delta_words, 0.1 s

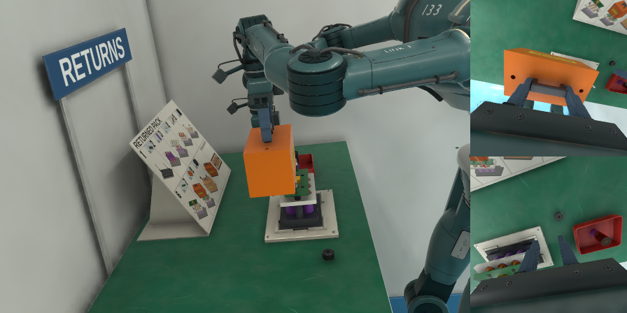R 19 467 1301, 0 100 0, 17 0 98, 37. L 22 316 1021, 0 100 0, 13 0 99, 64. Base. Camera 593, -5 34 94, 99 15 0

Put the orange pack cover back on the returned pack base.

R left 10 down 40 away 28 tipaway 0 L right 23 up 6 away 50 tipaway 0 close 11
